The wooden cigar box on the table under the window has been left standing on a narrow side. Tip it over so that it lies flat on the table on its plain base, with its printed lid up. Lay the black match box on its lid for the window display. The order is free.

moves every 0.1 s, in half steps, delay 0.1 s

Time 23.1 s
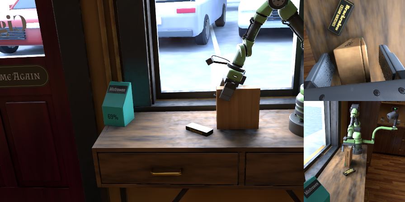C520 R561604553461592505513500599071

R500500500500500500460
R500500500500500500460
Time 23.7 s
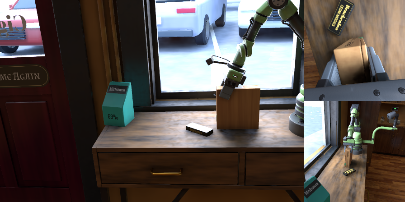C520 R561604553461592505513500599043

R497494495506500501500
R500494494506500501500
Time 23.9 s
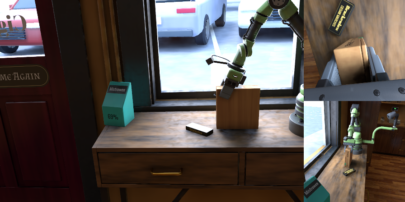C520 R561604552460592506513499599043

R500494494510500502500
R501494494510500500500
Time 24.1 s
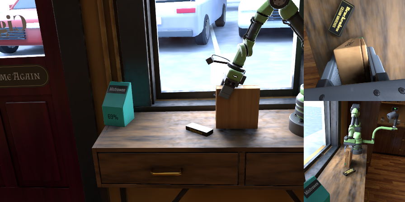C520 R561603552460591508513497599043

R505492505517500496500
R509494521525498492500
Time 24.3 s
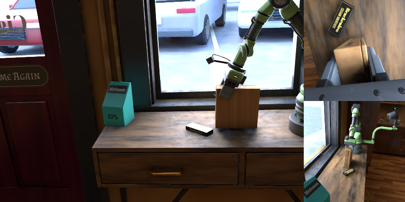C520 R561603551459591511513494599043

R513496538530496489500
R516500551532496489500
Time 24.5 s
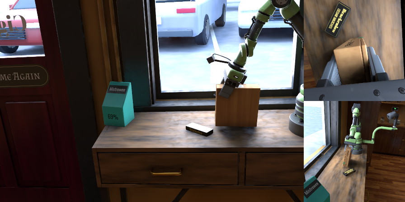C520 R561602553460590517513487598043

R518504560533496492500
R518506566536496495500
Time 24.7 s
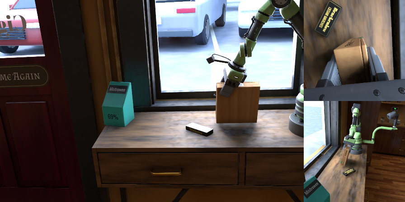C520 R563602557463589525511478597043

R516510553538496495500
R511514532536496497500
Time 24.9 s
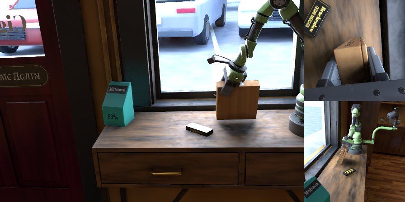C520 R564603563463587533509468594043

R506516508532498498500
R502516492525498498500
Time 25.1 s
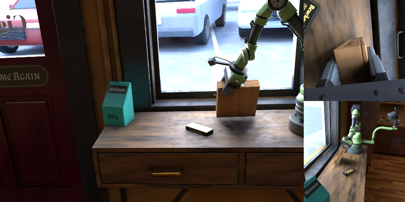C520 R565604565464583542508458590043

R503512488
R502506492509500498500
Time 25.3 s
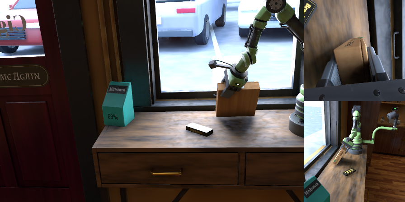C520 R565605565464580547507452587043

R501502496
hold
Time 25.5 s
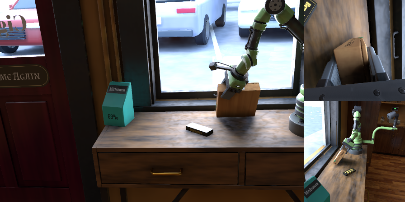C520 R565606564464579549507450586043

hold
hold
hold
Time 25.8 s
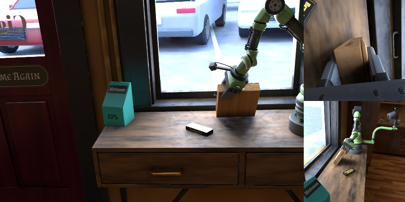C520 R565606564464579549508450586043

hold
R502500500
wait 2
R500500498502500499540
R500504490509500498540
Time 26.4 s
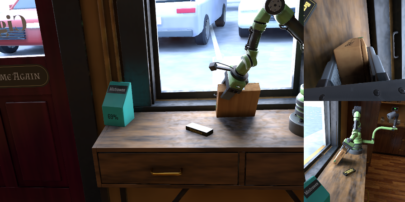C520 R565606564464579549508450586043

R499508477517500498540
R498518460527500499522
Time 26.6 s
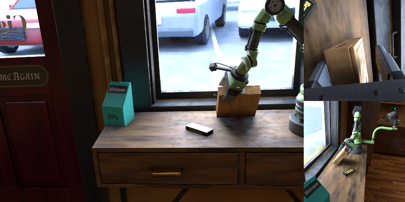C520 R565606563464578551507448585082

R495526445533500498500
R496540435536500497500
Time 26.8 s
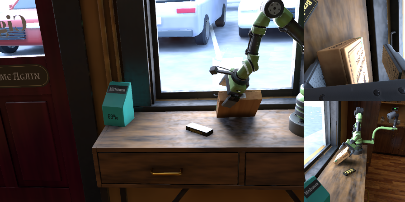C520 R565608560465574557507441581094

R496552433533500498500
R497562437528500497500
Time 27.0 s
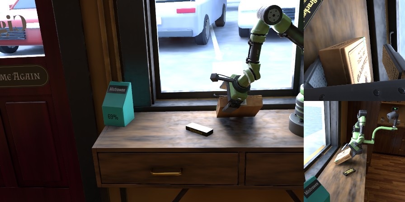C520 R564611555466568565507433574094

R498568444521500499500
R499566456515500498500
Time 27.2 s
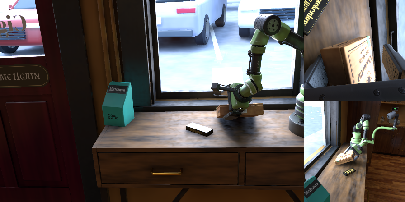C520 R564616549466563570506427568094

R498558467511500499500
R499540473
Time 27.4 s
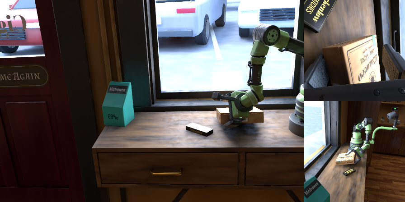C520 R564622546466560573506424565094

R498520475
R498508475
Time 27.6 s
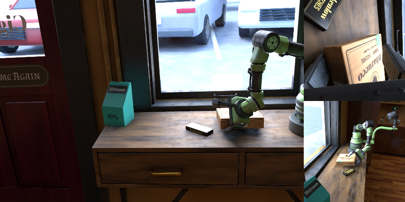C520 R563625544467558574506423563094

R498500475
R499492473496502501500
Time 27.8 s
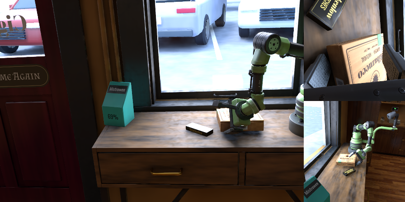C520 R563625542467558574506423563094

R494484474491506502500
R486476480482518508500
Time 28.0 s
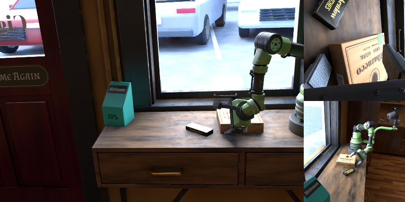C520 R563625539467559574506423564094

R475470492472528514500
R462472505460538519500
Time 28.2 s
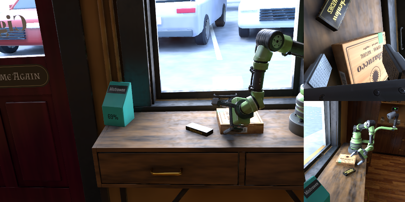C520 R562623538469562572511427567094

R449478516453544523500
R439488522450546527500
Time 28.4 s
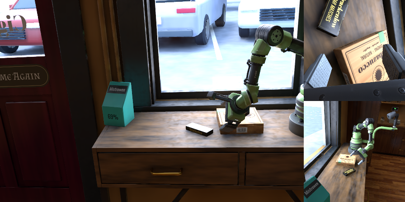C520 R559620538473568568522436573094

R434496525449546531500
R432502524449544533500
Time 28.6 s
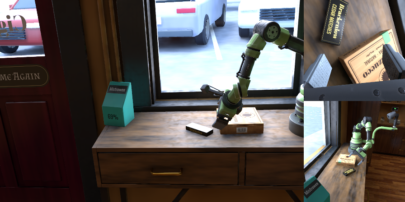C520 R554620540477576561537449578094

R432506524448542534500
R435508523452538535500
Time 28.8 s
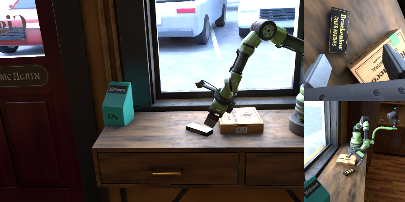C520 R548620542476582552551465578094

R439512522457534533500
R451516517465528526500
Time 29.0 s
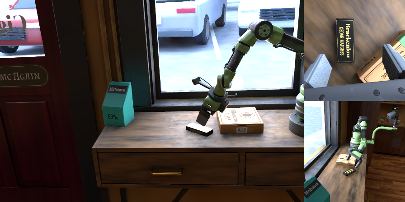C520 R543621544473586543562481576094

R462518513474522520500
R476514506484512513500
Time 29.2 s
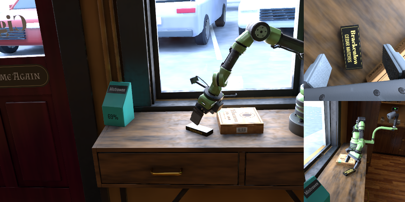C520 R539622546470588537569494572094

hold
R496502501
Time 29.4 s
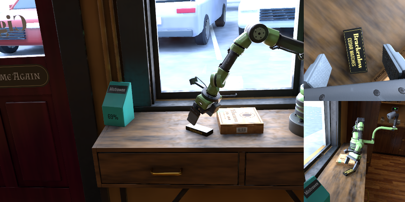C520 R537623546468588534572499569094

hold
hold
hold
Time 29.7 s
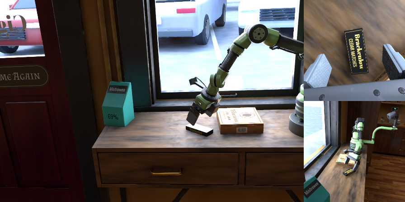C520 R537623546468588534572500569094

R497516505500502500474
R492532508499502498500
